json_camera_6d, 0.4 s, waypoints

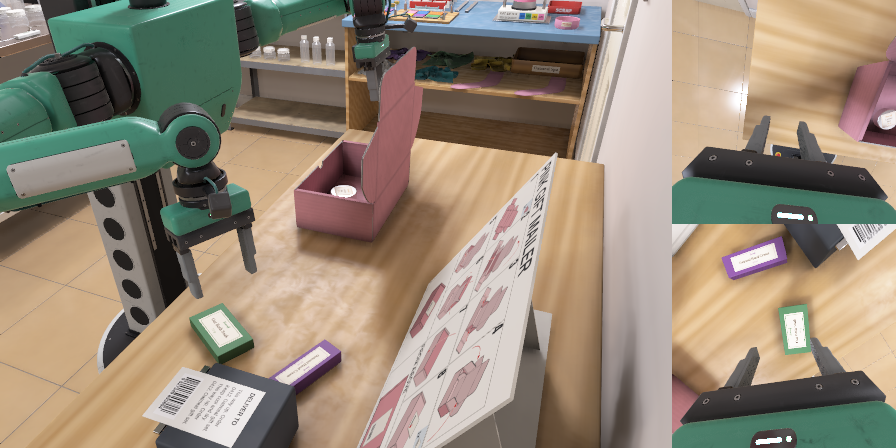R -160 74 763, 12 89 44, -79 36 -51, 75. L 100 -313 1273, 16 86 49, -38 51 -78, 40. Base. Camera 567, -3 -84 -54
{"right": {"position": [-0.160, 0.074, 0.763], "rotation": [0.608, 0.288, -0.740, -0.785, 0.355, -0.507], "gripper": 0.075}, "left": {"position": [0.100, -0.313, 1.273], "rotation": [0.913, 0.060, -0.404, -0.376, 0.508, -0.775], "gripper": 0.040}, "base": [0.000, 0.000, 0.000]}

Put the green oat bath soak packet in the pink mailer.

{"right": {"position": [-0.169, 0.086, 0.746], "rotation": [0.591, 0.296, -0.750, -0.798, 0.346, -0.493], "gripper": 0.075}, "left": {"position": [0.100, -0.313, 1.273], "rotation": [0.913, 0.060, -0.404, -0.376, 0.508, -0.775], "gripper": 0.040}, "base": [0.000, 0.000, 0.000]}
